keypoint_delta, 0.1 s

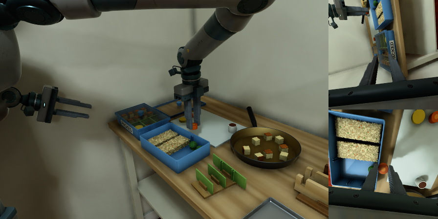R 73 426 796, 0 100 1, 79 -1 61, 29. L -338 355 840, 82 44 37, -39 89 -22, 30. Base. Camera 512, -4 41 91, 100 9 0

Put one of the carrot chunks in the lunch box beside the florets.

R485486430501500502494501496 L500500500 B500500500
